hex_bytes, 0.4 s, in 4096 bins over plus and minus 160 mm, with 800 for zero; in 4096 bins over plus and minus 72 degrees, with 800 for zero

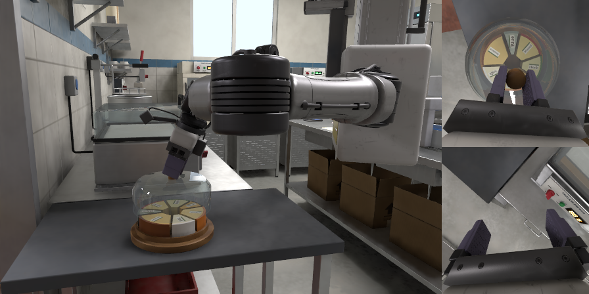R 119 43 1277, -33 82 -47, -90 -12 43, 94. L -108 206 761, -37 93 4, 11 0 99, 29. Base. Camera 1249, 0 20 98, 100 -1 0

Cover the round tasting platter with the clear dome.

8008008008008008000007E77FF833800800800C30800800800
